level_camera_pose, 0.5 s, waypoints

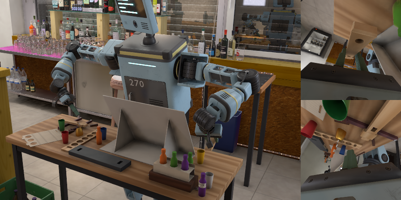R -418 686 1852, 62 71 -34, 9 37 93, 0. L 294 641 1412, 31 72 61, -93 11 35, 29. Base. Camera 791, 0 31 95, 100 -1 0
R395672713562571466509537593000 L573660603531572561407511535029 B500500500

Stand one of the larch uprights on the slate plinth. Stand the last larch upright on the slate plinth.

R393674721562571466528520594040 L573660603531572561407510535001
